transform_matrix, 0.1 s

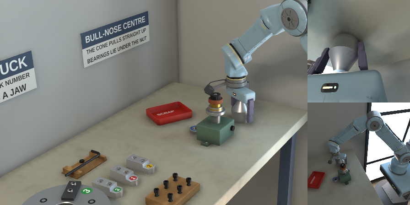R 579 -184 23, 0 0 -100, 89 -46 0, 72. Camera -92 1119 680, 56 -73 -39, -80 -59 -5
matrix: 0.458 0.889 -0.002 0.579 0.889 -0.458 -0.002 -0.184 -0.003 -0.001 -1.000 0.023; gripper: 0.072

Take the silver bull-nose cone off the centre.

matrix: 0.465 0.885 -0.002 0.581 0.885 -0.465 -0.002 -0.186 -0.003 -0.001 -1.000 0.062
